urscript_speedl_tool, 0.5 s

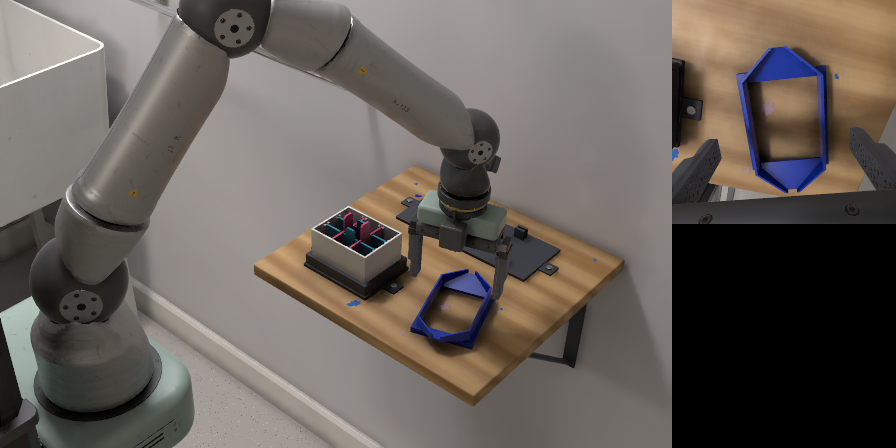R 166 829 1050, 0 100 0, 91 0 -42, 110. Base. Camera 899, 0 57 82, 100 0 0

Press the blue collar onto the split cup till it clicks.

speedl(in_tool([0.000, 0.003, 0.008, 0.01, 0.00, -0.01]), a=5)
rq_move(1)
set_base([0.000, 0.000, 0.000])
